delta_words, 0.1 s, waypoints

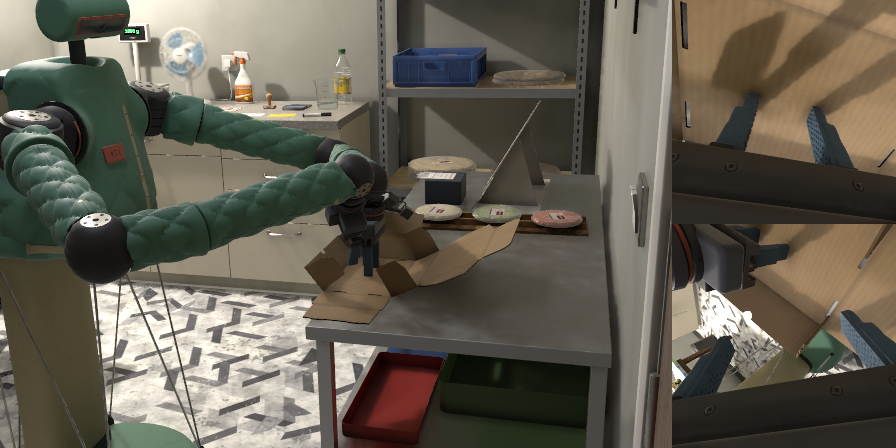R -1 539 1661, -9 80 59, 27 59 -76, 108. L 60 651 1781, 0 100 0, -28 0 -96, 50. Base. Camera 666, -1 29 96, 100 4 0

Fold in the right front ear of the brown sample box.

R right 13 up 8 near 6 tipnear 4 ccw 8 tipright 3 L down 10 away 1 tipright 1 B500500500
